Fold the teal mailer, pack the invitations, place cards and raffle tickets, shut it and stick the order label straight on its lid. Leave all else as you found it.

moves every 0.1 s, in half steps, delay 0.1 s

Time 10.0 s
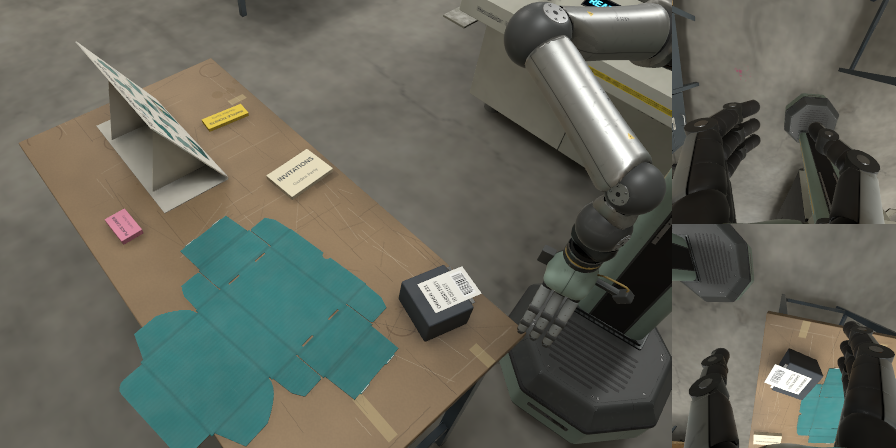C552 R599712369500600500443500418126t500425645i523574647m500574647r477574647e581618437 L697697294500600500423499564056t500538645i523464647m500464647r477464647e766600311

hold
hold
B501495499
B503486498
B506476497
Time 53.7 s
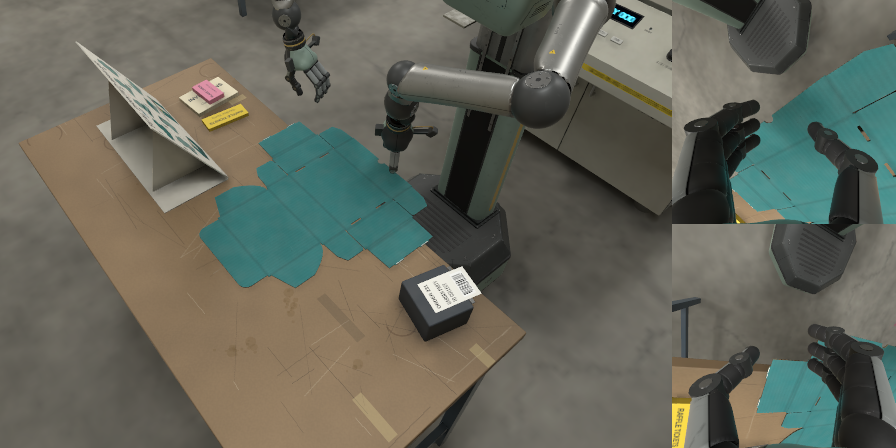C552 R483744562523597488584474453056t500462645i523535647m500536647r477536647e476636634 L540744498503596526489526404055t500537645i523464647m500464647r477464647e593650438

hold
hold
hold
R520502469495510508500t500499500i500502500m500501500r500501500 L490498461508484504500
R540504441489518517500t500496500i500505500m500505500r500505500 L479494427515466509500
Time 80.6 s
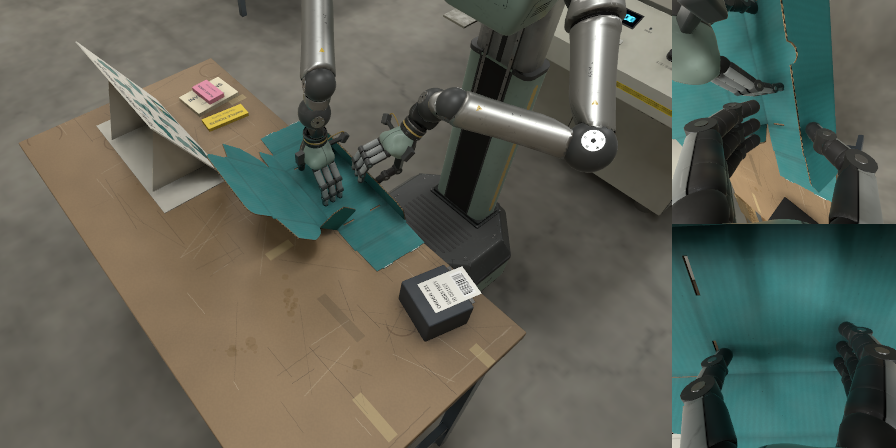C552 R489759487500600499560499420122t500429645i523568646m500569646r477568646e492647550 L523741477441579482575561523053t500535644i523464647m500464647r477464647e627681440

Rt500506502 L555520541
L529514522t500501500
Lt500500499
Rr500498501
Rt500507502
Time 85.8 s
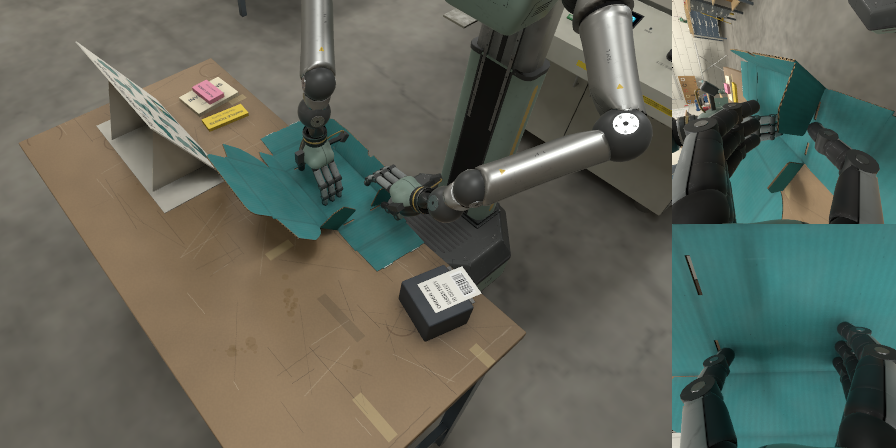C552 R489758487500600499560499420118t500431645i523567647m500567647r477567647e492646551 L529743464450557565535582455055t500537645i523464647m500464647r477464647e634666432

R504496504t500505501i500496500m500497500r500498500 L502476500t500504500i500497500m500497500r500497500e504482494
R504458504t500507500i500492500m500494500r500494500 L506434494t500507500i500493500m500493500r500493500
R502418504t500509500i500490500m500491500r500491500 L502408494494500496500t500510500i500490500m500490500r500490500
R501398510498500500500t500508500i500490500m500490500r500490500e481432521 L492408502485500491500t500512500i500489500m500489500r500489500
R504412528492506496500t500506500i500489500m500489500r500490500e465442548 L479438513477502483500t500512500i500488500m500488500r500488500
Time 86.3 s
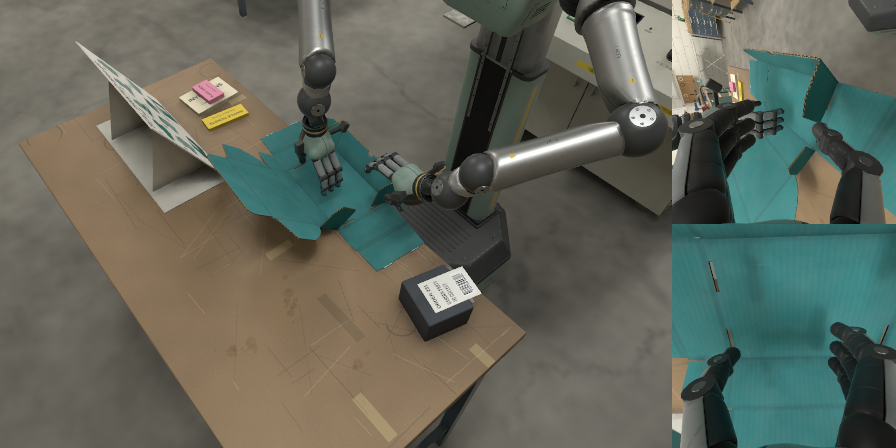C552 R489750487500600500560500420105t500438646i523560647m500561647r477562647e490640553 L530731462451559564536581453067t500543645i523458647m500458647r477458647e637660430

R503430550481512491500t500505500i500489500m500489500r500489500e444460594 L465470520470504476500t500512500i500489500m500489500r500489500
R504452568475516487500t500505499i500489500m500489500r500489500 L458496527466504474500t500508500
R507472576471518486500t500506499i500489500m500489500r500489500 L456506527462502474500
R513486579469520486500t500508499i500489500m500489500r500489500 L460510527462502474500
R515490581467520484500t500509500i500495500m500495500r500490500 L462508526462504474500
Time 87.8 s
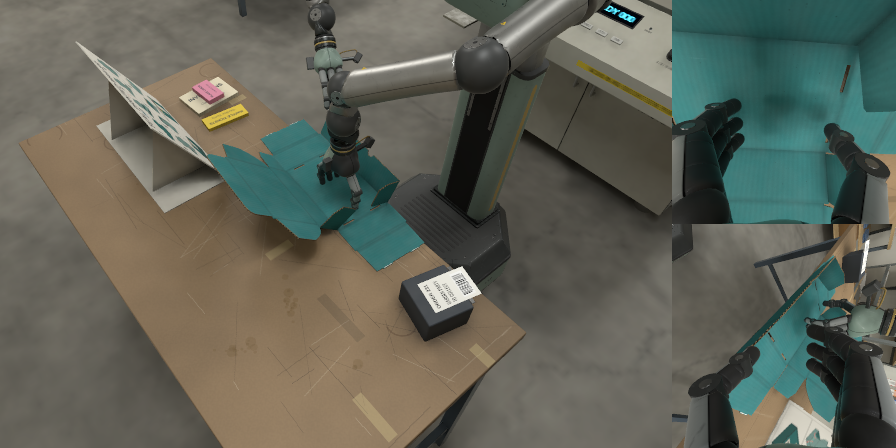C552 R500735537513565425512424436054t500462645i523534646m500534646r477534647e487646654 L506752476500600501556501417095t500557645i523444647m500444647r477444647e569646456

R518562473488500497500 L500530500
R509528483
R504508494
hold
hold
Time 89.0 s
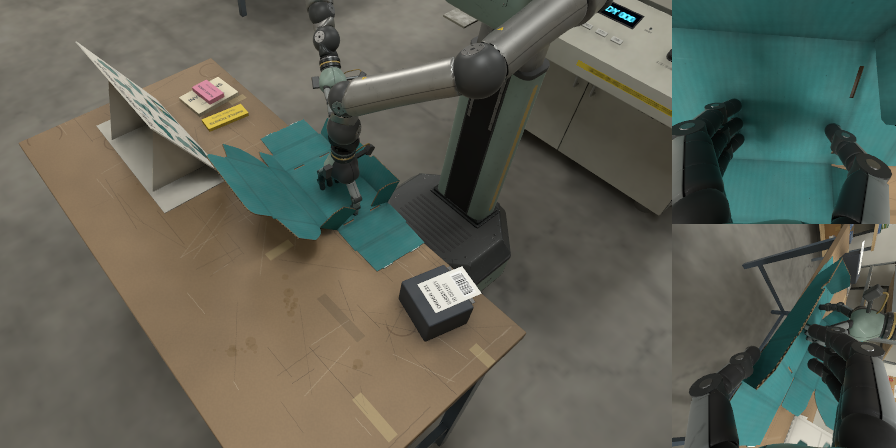C552 R503748533513557419509418443055t500463645i523536646m500536646r477536647e484655647 L506758476499600502556502417096t500558645i523445646m500444646r477444646e568650457

hold
R486494495500498500500
R465490490500494500500e491488489 Lt500499501m500498500
R456486477500480500500e480480473 Li500497500
R458482465500466502500
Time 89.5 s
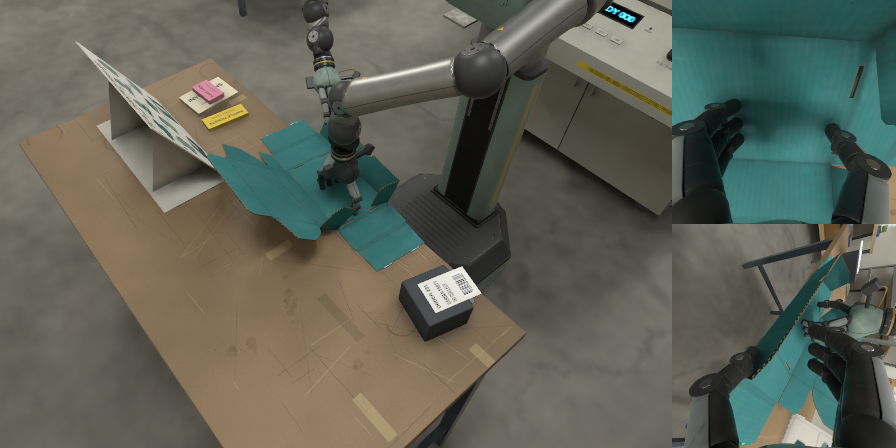C552 R499746532517557420511418444055t500463645i523536646m500536646r477536647e484654646 L506758476499600502556502417096t500558645i523445646m500444646r477444646e568650457

R465482454500462502500
R477484447502460500500
R492486442502458500500 Lm500498501
R506490441500458500500
R521494445500458500500
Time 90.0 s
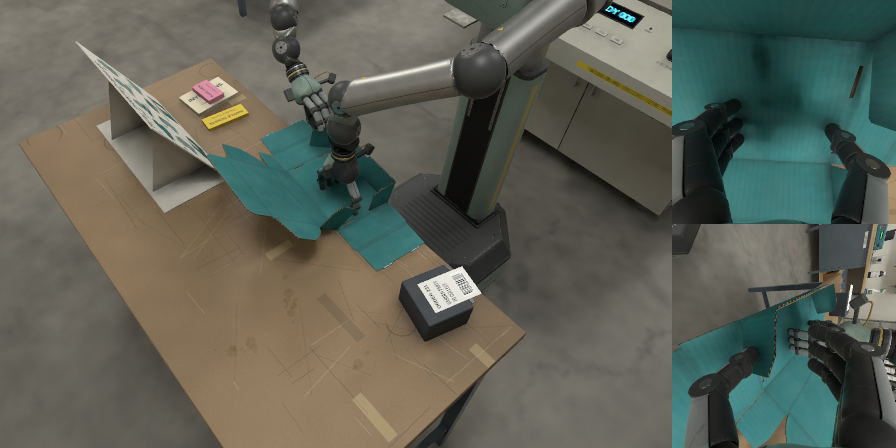C552 R493742519544557431531418452056t500462645i523536646m500536646r477536647e476651630 L506758476499600502556502417096t500558645i523444646m500444647r477444646e568650457

R533496450500458500500
R544502461500460500500 Li500501500
R550508471500460500500t500501500e496492408 Li500502500r500499500
R555514483500460500500
R558518490500460500500
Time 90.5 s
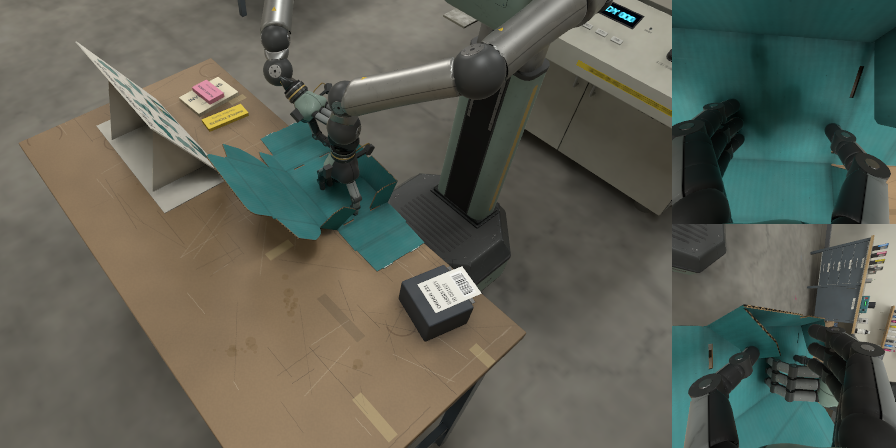C552 R504743509567557453547418467056t500462645i523536646m500536646r477536647e473650605 L506758476499600502556502417096t500558645i523443646m500444647r477444647e568650457

R540516498502472500500 L504520500m500497500
Lt500498500
R482492501500514500500t500501499
R454482503500534500500
R441482514500544500500t500501500 Lt500498501
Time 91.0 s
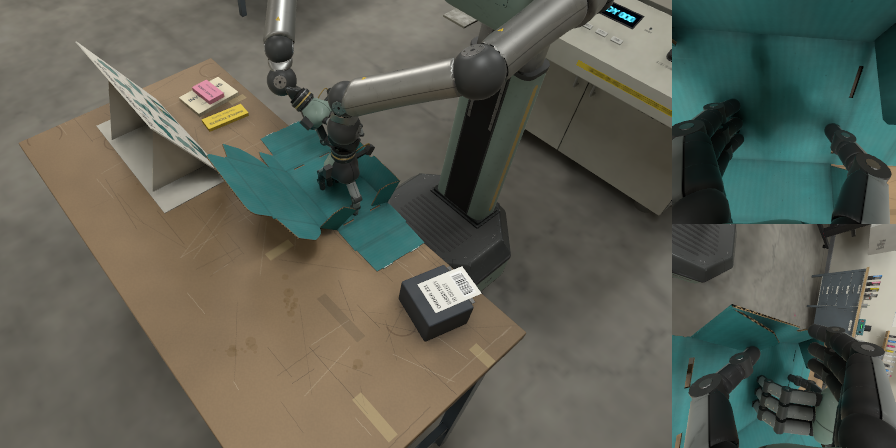C552 R508744509571557459550418471055t500463645i523536646m500536646r477536647e473650596 L506758476499600502556502417096t500558645i523443646m500444646r477444646e568650457

R439488524500548500500
R450494537500548500500t500499500
R461500546498544500500t500499500 Li500501501
R453504545494528506500e512498571
R438510536491510513500e506496534 Lt500498501r500500501
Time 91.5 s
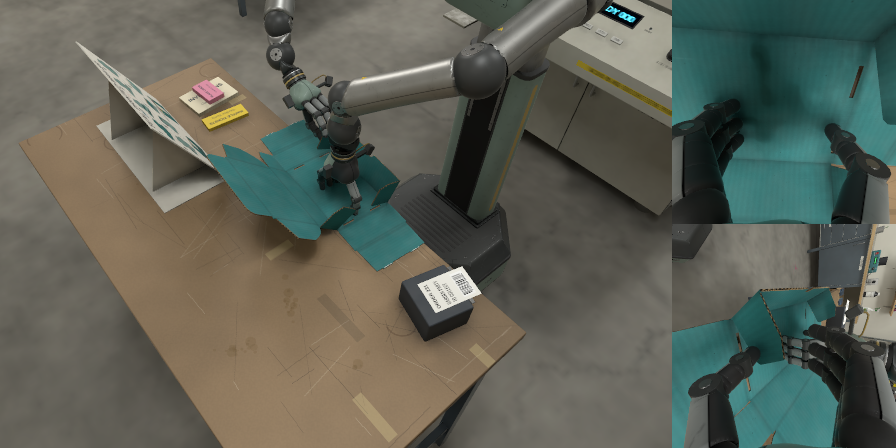C552 R493742518548557434534418454055t500463645i523536646m500536646r477536647e474651622 L506758476499600501556502417096t500558645i523443646m500444646r477444646e568650457

R423512521487490519500e500498500 Li500502501
R413516511483476523500e494500472
R412514501482468525500e489506447
R422514495481466523500e490512434 Li500501500
R429514486481466523500e496514428 Lm500501500
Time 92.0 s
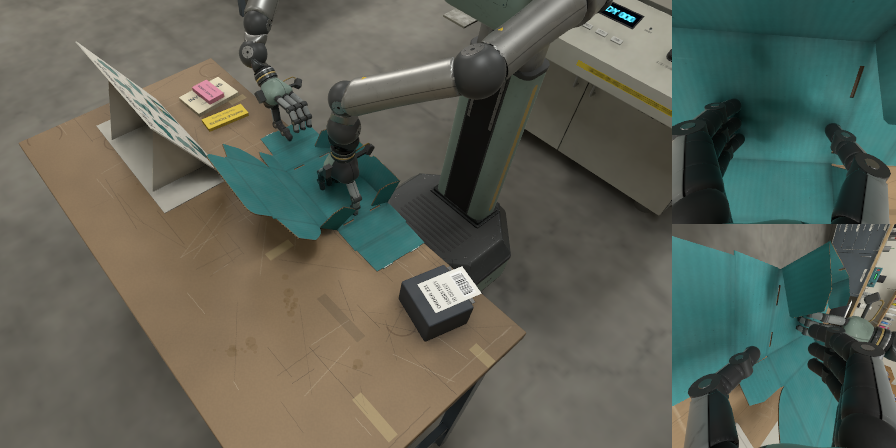C552 R471745522548557433556421474056t500463645i523536646m500536646r477536647e474651621 L506758476499600502556502417099t500558645i523444647m500442647r477444647e568650457

R435516482481468523500e499522422 Lt500497501m500502500r500499500
R439514478479468523500
R442514475479466523500 Lm500502500r500498500
R466510462485474517500 Lt500496501
R492506442493484510500
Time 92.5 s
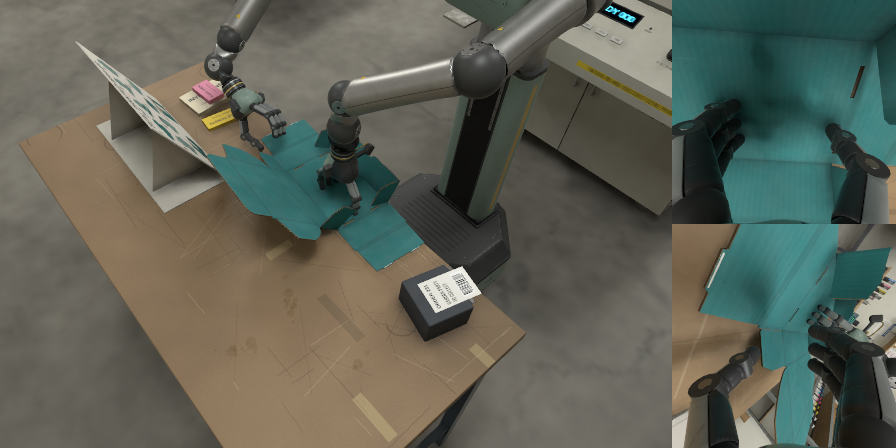C552 R454749517557556439574434509056t500463645i523536646m500536646r477536647e475658600 L506758476499600501556502417099t500559645i523444646m500443646r477445646e568650457

R514502439496494506500 Lm500503500
R527496448500502502500
R533484480504514496500 Lt500496501r500498501
R541470510508526494500
R549464519509534489500 Lt500496501i500501501r500498501
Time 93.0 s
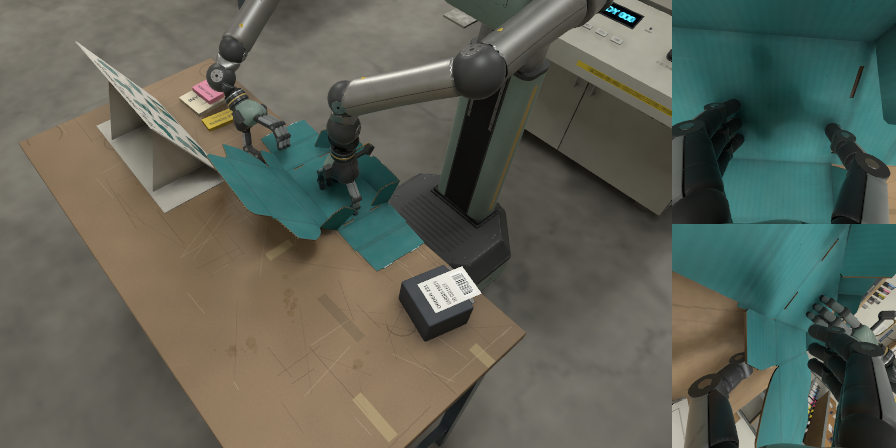C552 R460747506555556438575435507056t500462645i523536646m500536646r477536647e476659592 L506758476499600501556501417097t500558645i523444646m500444646r477444646e568650457

R559466508509538487500
R561470488509540487500
R562476470509542485500e501492546 Lt500495500m500500501
R555486457509540485500t500502500 Lm500499500
R543494445511538487500t500503500
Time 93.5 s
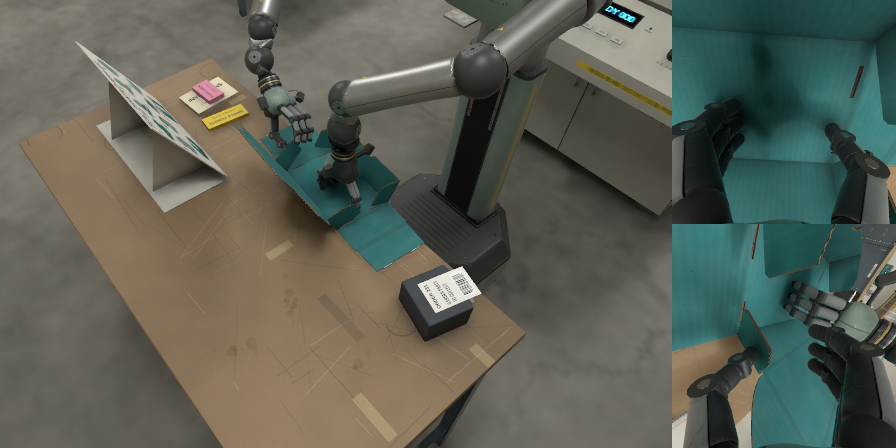C552 R475740504536557426564427475058t500461645i523536646m500536646r477536647e473651614 L506758476499600501556502417095t500558645i523444647m500445647r477444647e569650457

R530506436513538487500 Lr500498500
R516516433513538487500
R502526434511538489500 L504520502498500498500
R492532438511538489500 Lt500496501
R491526456507528492500
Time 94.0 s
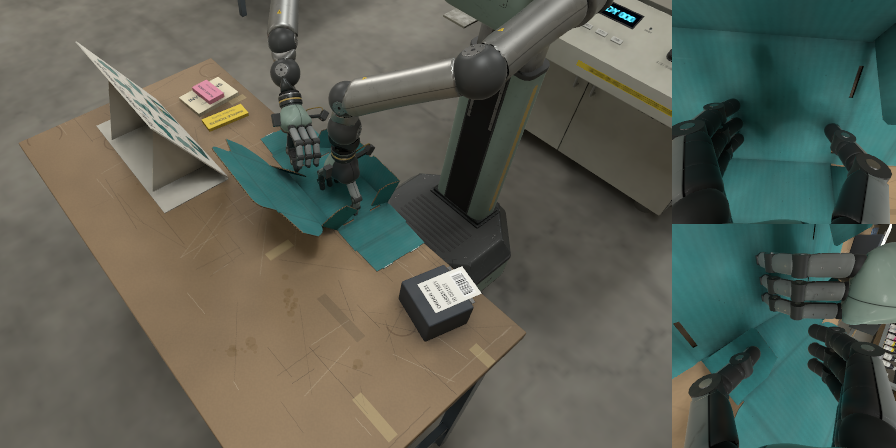C552 R479743489517562423543425449055t500463645i523536646m500536646r477536647e474656607 L506758476499600501556502417095t500557644i523443647m500444646r477444647e569650457

R495512480t500501501 Li500503500r500499500
R503494512498494504500e496488506
R510474539493476508500
R507468556489466511500t500499500 Li500503501
R502474562489462511500
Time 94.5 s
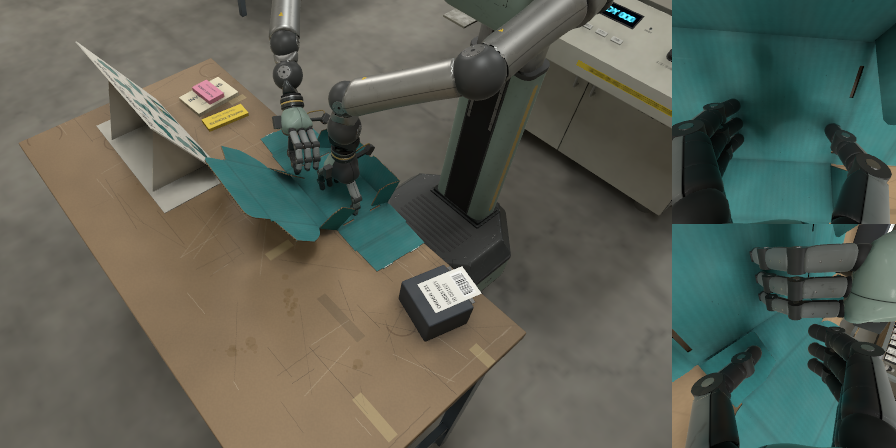C552 R479744487514563423540426447054t500464645i523536646m500536646r477536647e474656605 L506758476499600501556502417096t500558645i523443646m500445646r477444646e569650457

R492484563487462511500 Lm500499500
R478490561487462511500 Lt500495502m500499501
R467500554489462511500
R461506543489462511500 Lm500498501
R468510530487464511500 L504520500i500503501
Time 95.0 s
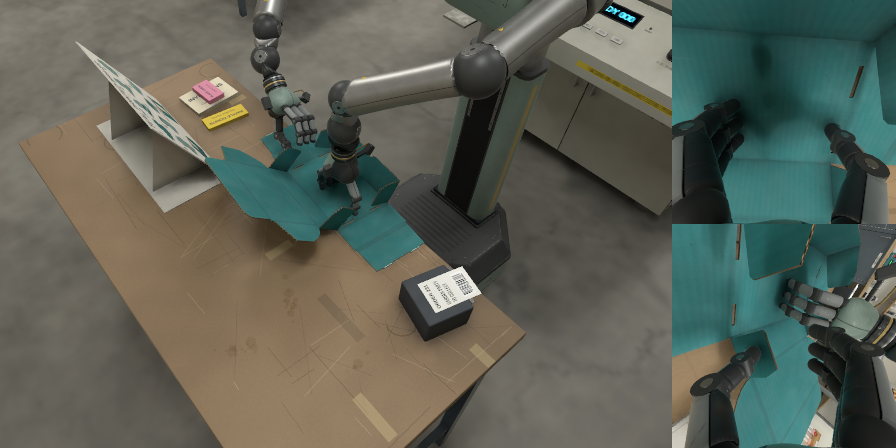C552 R475740505536556426564427477055t500463645i523536646m500536646r477536647e473651616 L506758476499600501556501417095t500558645i523444646m500445647r477444647e568650457

R483508517483466511500
R495508512479468511500
R497506510477470511500 Lt500496500
R497506510477470511500 Li500504501
R497508510477468511500
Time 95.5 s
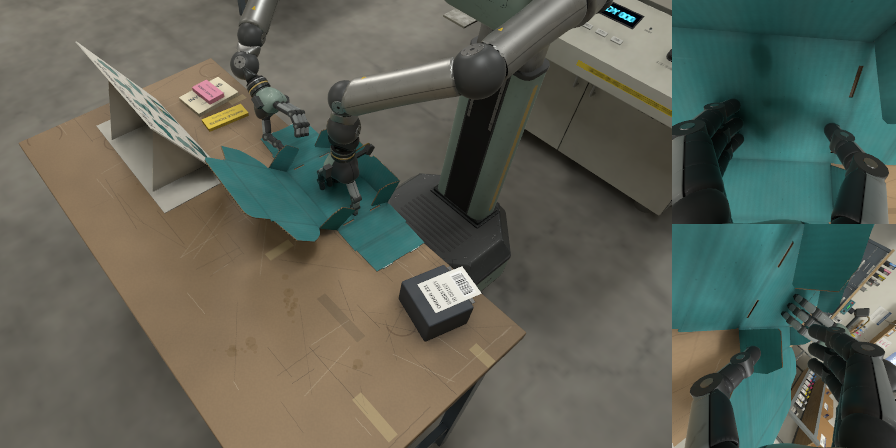C552 R471741510553548430574434511055t500463645i523536646m500536646r477536647e473654611 L506758476499600501556501417095t500557645i523443647m500444647r477443647e568650457

R499508510477468511500
R497506510477470511500
R498504508483478509500 Lm500497500r500500501
R500502502 Lr500500501
Lr500501500
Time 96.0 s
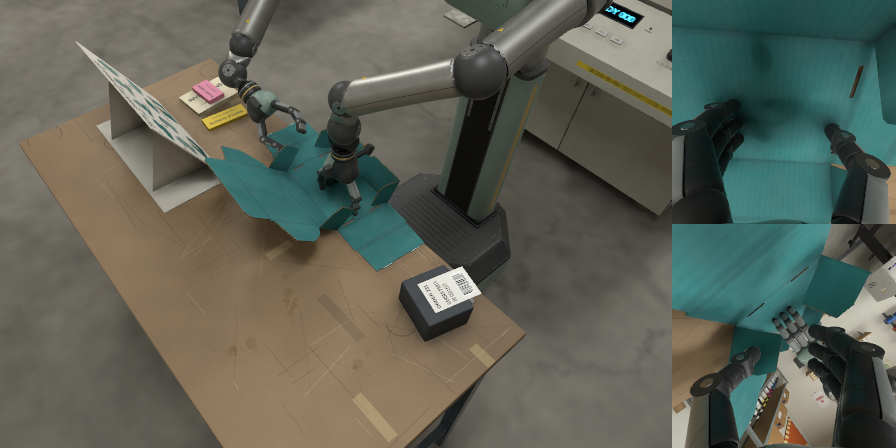C552 R471743513566541437573446542055t500463645i523536646m500536646r477536647e475659603 L506758476499600502556502417095t500558645i523444647m500445647r477443647e569650457

hold
hold
Li500504501
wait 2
R502500500 Li500505501
Lm500496500
hold
R500500498
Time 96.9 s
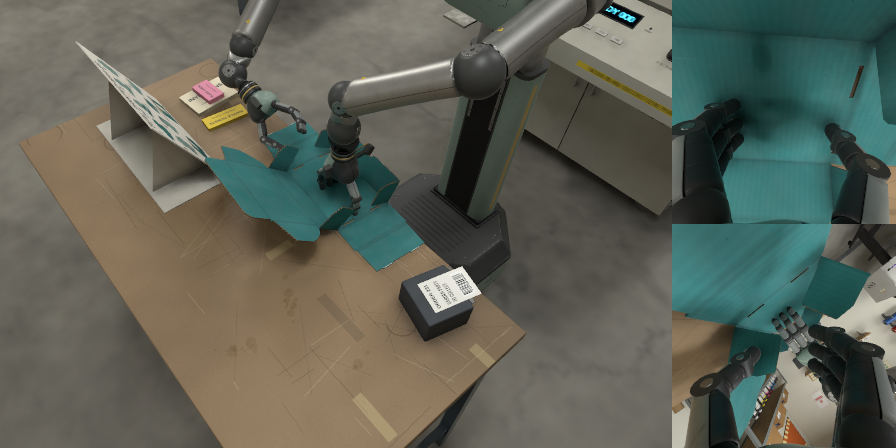C552 R471743513566541436574446541055t500463645i523536646m500536646r477536647e475660603 L506758476499600502556502417096t500558645i523444647m500445647r477443647e568650457

Rt500498499i500501500m500501500r500501500 Li500505500r500501500
Rt500487501i500512501m500512501r500512501
Rt500465498i500535499m500534499r500534499
Rt500450489i500547493m500547492r500550491
Rt500449481i500550483m500545486r500550483 Lr500502500
Rt500463481i500530486m500533485r500530486 Li500503501
Ri500519487m500520487r500518488 Lm500495500
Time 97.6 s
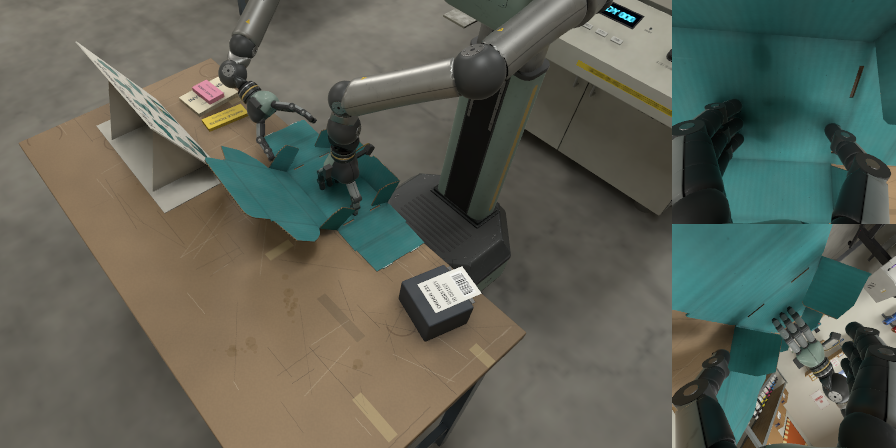C552 R471743513566541437573446541126t500419639i523583641m500581641r477584641e475660603 L506758476499600501556502417096t500558645i523445646m500444646r477444646e568650457

Rt500490492i500509493m500511492
Rm500505496 Lt500496501
Li500503501
R511500485500492500500r500501499
R526500462500482500500
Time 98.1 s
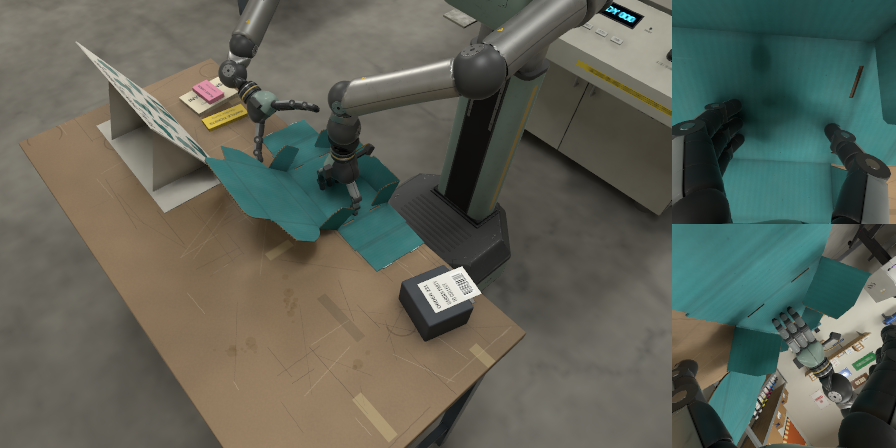C552 R471743513566541437573446541126t500398625i523602629m500602629r477602629e475660603 L506758476499600501556502417096t500558645i523445646m500444646r477444646e568650457

R535502450500478502500 Li500502501
R537502452500476502500
R532502474497478510500
R526504506489482521500 Lr500500501
R522504525486484527500
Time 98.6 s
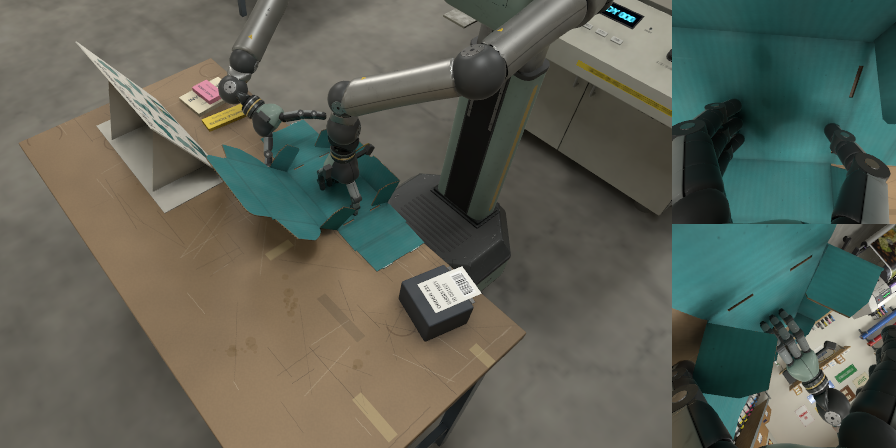C552 R479744504575543450566449556126t500397625i523602629m500602628r477601629e477661588 L506758476499600502556502417096t500557645i523444647m500444647r477444646e568650457

R522506527486484527500 Lt500497501i500502501
R517510523484486527500
R513514521482488527500 Li500501501m500502500
R509514519482488527500e493482520 Lm500503500
R509516519482488529500e493486524 Lm500503500
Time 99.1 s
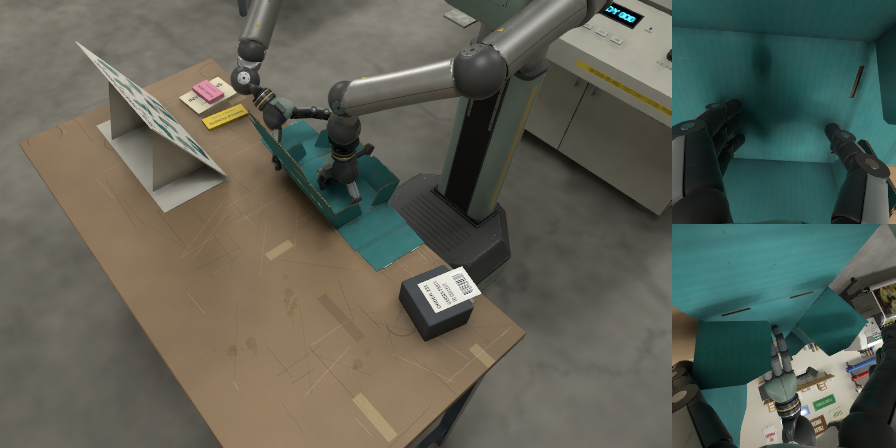C552 R484747510569554452567476570126t500397624i523602629m500602628r477601629e474650592 L506758476499600501556502417100t500558645i523445647m500440647r477445647e569650457

R509516517480492527500t500501501e496488526 Li500500501m500502500r500499500
R511516511480496527500e496496530
R512518503479502523500e498512538
R516522497477510519500e503526548 Lr500498500
R517516487479520513500e505534550
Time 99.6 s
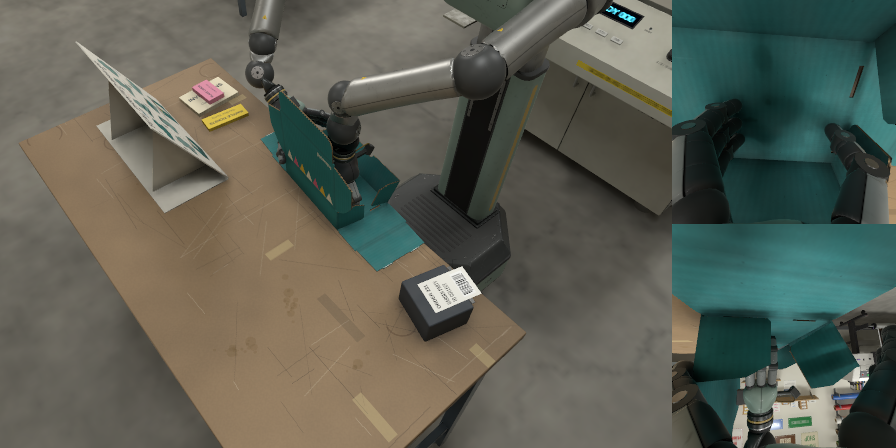C552 R486752513557560444566507575126t500397624i523602629m500602628r477601629e472648601 L506758476499600501556502417097t500558645i523445647m500443646r477445647e568650457

R521510481484528505500t500502501e509542554 Li500499501
R519502483490524501500e508534540
hold
Rt500501501
Rr500501499 Lr500498500
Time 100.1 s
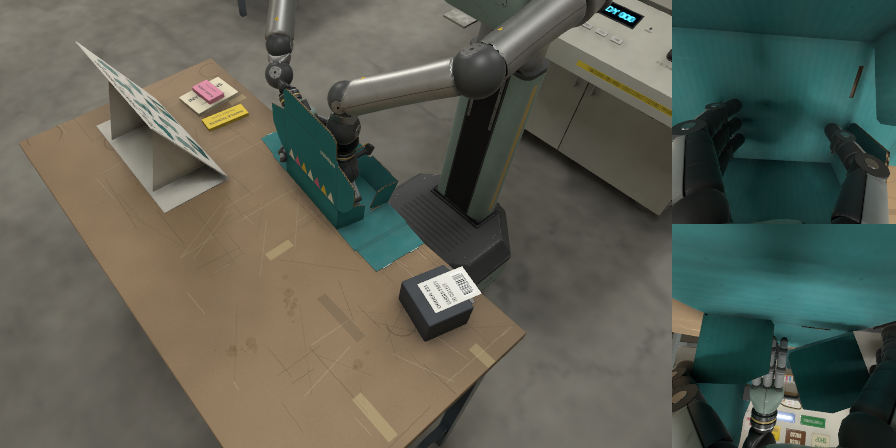C552 R488754510543555428577519561126t500398625i523602629m500602628r477602629e474656612 L506758476499600502556502417097t500558645i523445647m500443646r477445647e568650457

Ri500499500r500501500
R506496494502502496500t500500501i500495503m500495503r500501500 Li500498500
R503492488503502488500i500494504m500494504r500499501
R499488484505502484500t500501501m500494504e504516494 Lt500497500
R497488482507502484500t500505504m500499501r500496503 Lm500501500r500498500
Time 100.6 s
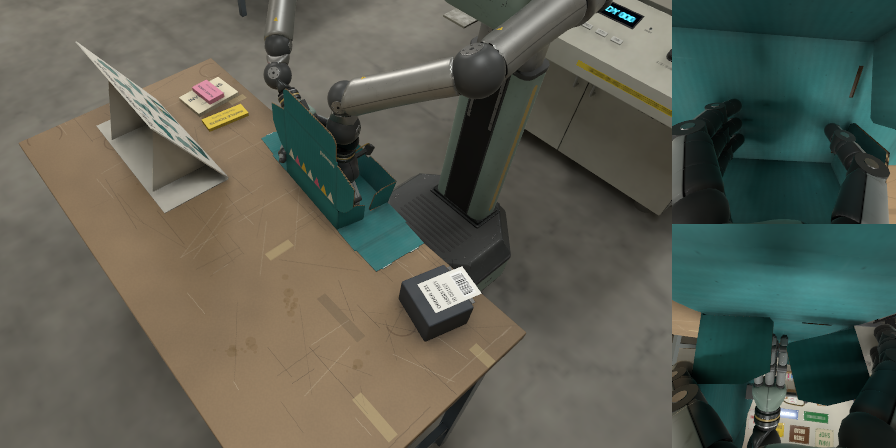C552 R488753509545554429578514560126t500396624i523596632m500597632r477604627e474656612 L506758476499600501556501417097t500558645i523445647m500443646r477444646e568650457

R497488482507502482500
R497490482507502482500t500505504i500499501
R497492484505502486500 Li500498501r500498501
Rm500499501
Rt500502502m500496503r500498502 Lm500502501
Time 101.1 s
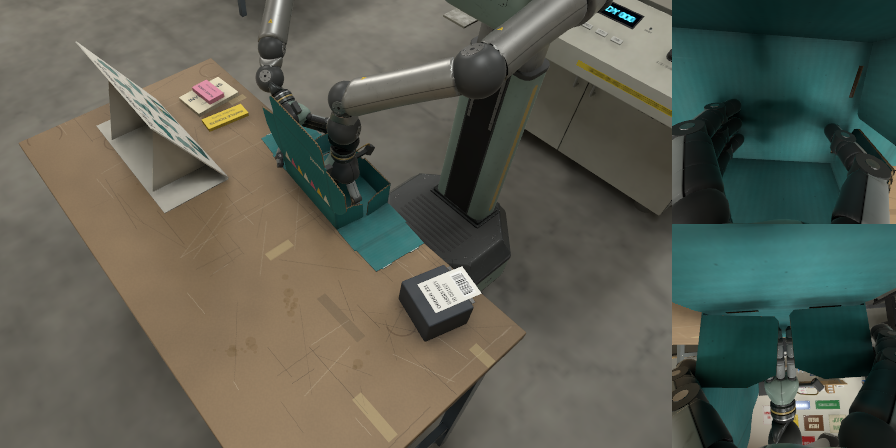C552 R486751507550550430581501559126t500400627i523595634m500599631r477601630e475659610 L506758476499600502556502417096t500557645i523444647m500443646r477444647e568650457

Rt500501501 Lt500498501m500501500
Lr500498500
L504492502t500495501i500503500m500504500r500502500
L504450502t500492500i500506500m500507500r500506500
L502408500t500490500i500510500m500510500r500510500
R506496502i500499500 L504390500t500491500i500511500m500511500r500511500
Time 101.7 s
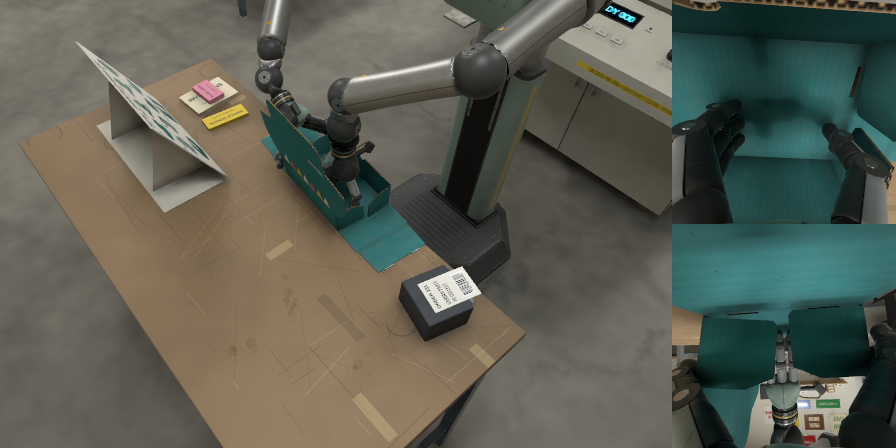C552 R486751506551550430581500559126t500400627i523595634m500597633r477599631e475659610 L506754476500600501556501417088t500554645i523447647m500448647r477446647e569648455

L516396493504496504500i500511500m500511500r500511500e524440468
Rm500498502r500499500e500504494 L531408478511490509500t500495500i500511500m500505500r500511500e557450446
Rm500497502 L548438461517482515500t500495500i500505500m500505500r500505500e593476422
L563468446521478523500t500493500i500504500m500505500r500505500
Ri500499500 L570486440526476524500t500503500i500501500m500501500r500501500
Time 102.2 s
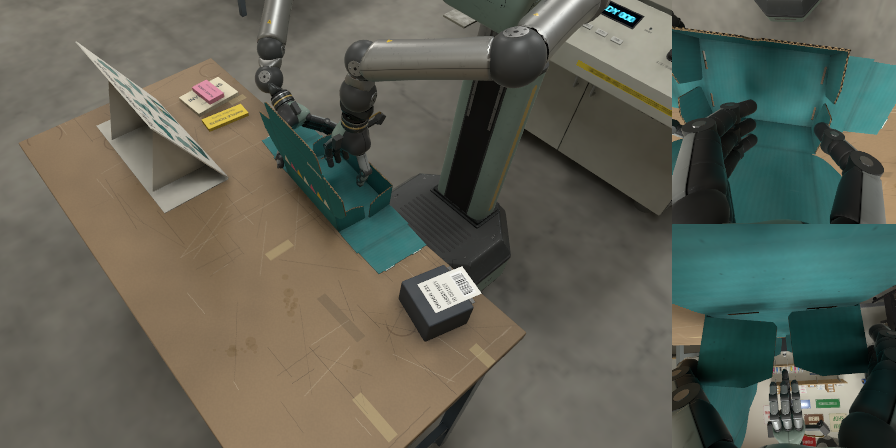C552 R487751506551550430581500559126t500400627i523593634m500596634r477598632e474659610 L510730473494600505560508420068t500545645i523461647m500460647r477461647e583634442

Rt500502501r500499500 L572488439528474526500t500492499i500508499m500507500r500508499
Rt500502502i500499501r500499501 L571490444526474526500t500499500i500501500m500502500r500502500
Rt500503502i500499501m500497502r500498501 L573494443526476526500t500495500m500501500
Rt500503502i500498501m500496502r500498501 L573504441526478528500t500498500i500498500r500498500
Rt500504503i500498501r500498501 L574516439524478529500e645522507
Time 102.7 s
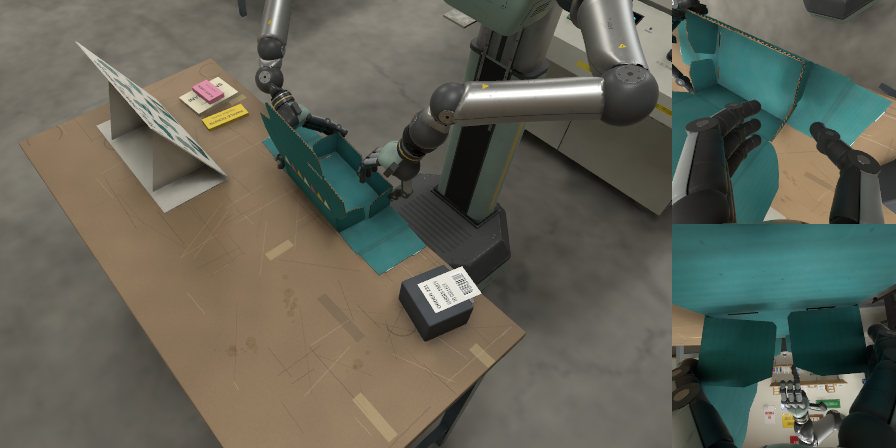C552 R487751506551550430581500559126t500401627i523592635m500595634r477597632e475659610 L529726455464590525571543444057t500540645i523465647m500465647r477465647e627641427

Rt500504504i500498502m500495503r500498502 L576530437522480529500e625520516
Rt500504504i500498502m500495503r500498502 L574542437520484529500e606520524
Rt500505504i500497502m500494503r500497502 L572552439518486527500
Rt500506504i500496502m500494503r500496502 L569560444516488525500
Ri500496502m500494503r500496502 L548544461509494519500
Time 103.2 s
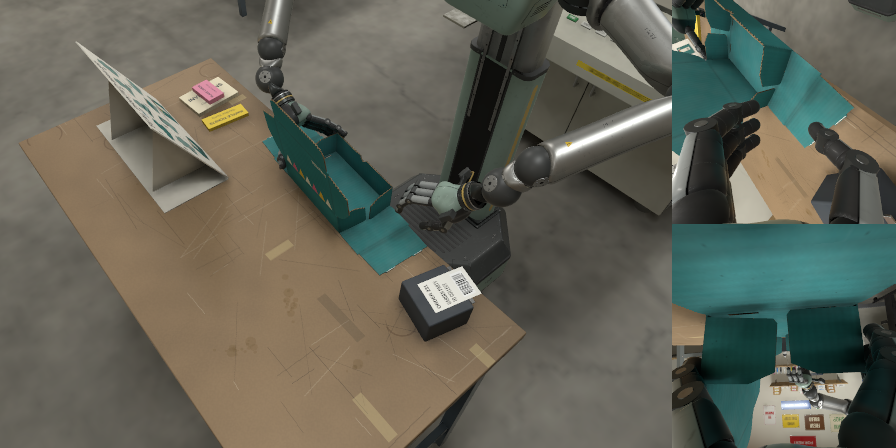C552 R487750506551550430581500559126t500404630i523589637m500591636r477594635e475659609 L549734438438572532564570467056t500538645i523464647m500464647r477464647e659646432

Rt500502502i500498500m500496502r500499500 L523520483
Rm500496502 L504502500500498502500
Ri500500501m500499501r500501499
Rt500501501i500502500r500502499 L500498504500500500500
R498500506500498500500m500500501 L505498510500498500500
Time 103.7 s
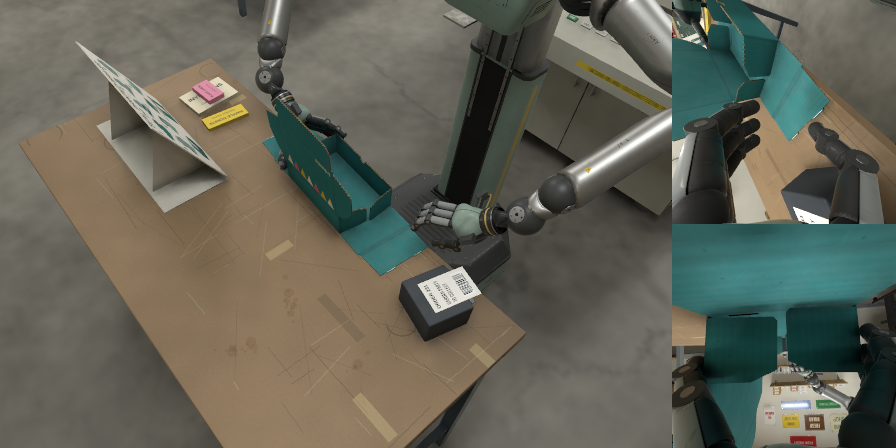C552 R487751506551550430581500559126t500405632i523586638m500589637r477591635e475659609 L555740432431564533558576472056t500538645i523464647m500464647r477464647e664648434

R493498512500494500500r500501500 L509498519500494500500
R489498517500492500500m500499500 L514498527500494500500
R487498519500492500500m500500499r500498501 L516498529500492500500
R487498519500492500500 L514498529500492500500
R487498519500492500500r500499500 L514498529500492500500
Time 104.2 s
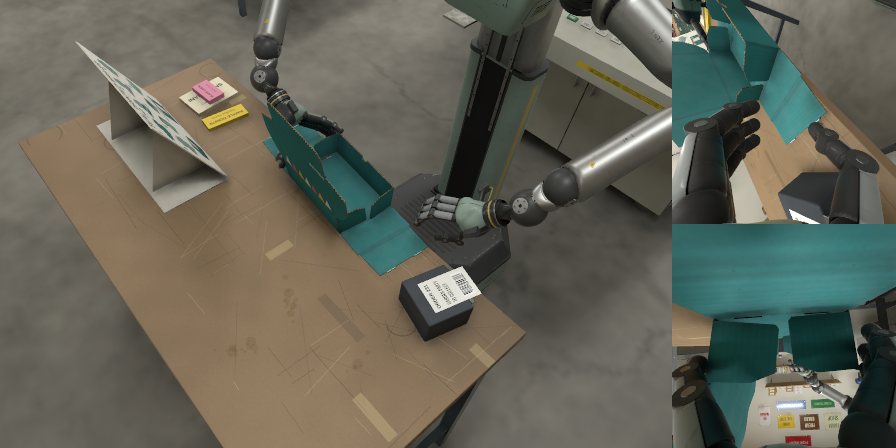C552 R485751509555550433578500563126t500406632i523588638m500588637r477593635e474658609 L557740437430564530559577475056t500538645i523464647m500464647r477464647e668647435

R493500514500494500500t500499499i500506495m500505497r500502498 L511498521
Rr500503498 L507498510500498500500
R500498502
hold
Ri500502499
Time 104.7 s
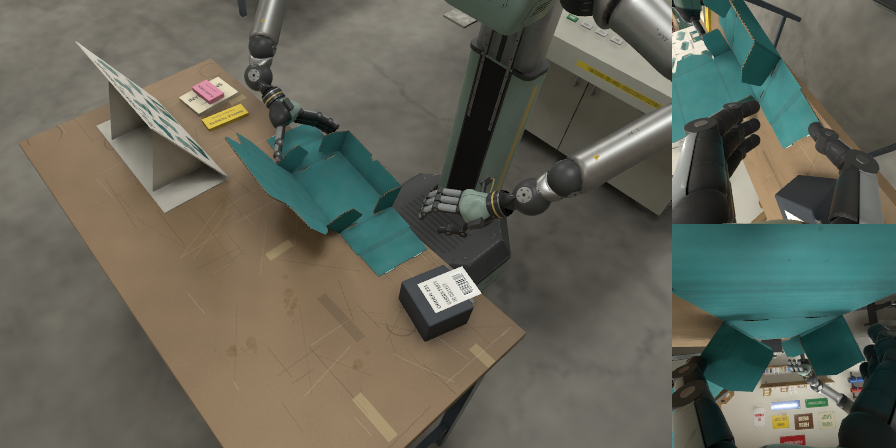C552 R483751511557550435575500566126t500405632i523592634m500593634r477593634e474657608 L559740441429564527560576477056t500538645i523464647m500464647r477464647e671647437

hold
hold
R502498504
L502498502
hold
hold
